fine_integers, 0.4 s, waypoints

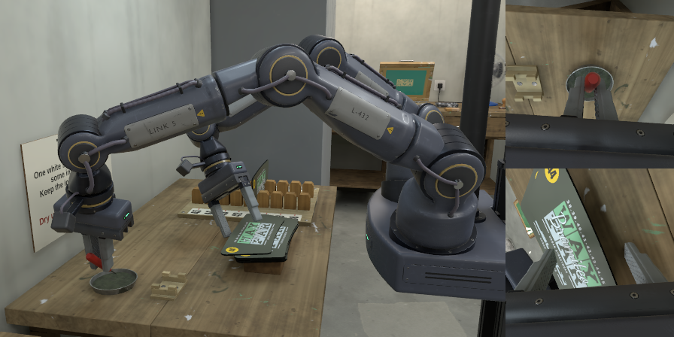R 444 153 60, -46 34 -82, 76 -33 -56, 84. L 627 400 71, 10 -26 -96, 99 0 10, 12. Base. Camera 226 1068 415, 20 -95 -24, -98 -20 -1
44399,15349,5997,-21672,-13679,2917,8433,62708,39983,7085,20538,20178,-1623,1152,0,0,0

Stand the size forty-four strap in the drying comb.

43771,15069,7532,-17875,-11050,3473,8433,62689,40003,7244,20540,20174,-1640,49,-6,3,1
